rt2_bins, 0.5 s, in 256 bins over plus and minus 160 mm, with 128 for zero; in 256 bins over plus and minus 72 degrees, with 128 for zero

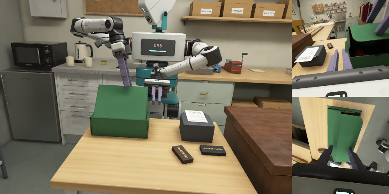R 558 -111 188, 28 28 -92, -96 -1 -29, 60. L 524 13 106, 97 2 -25, 3 -100 3, 14. Base. Camera 1373 22 417, -94 -6 -32, -8 100 3

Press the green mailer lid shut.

0 128 128 128 128 128 128 136 137 150 124 94 171 143 227 128 128 128
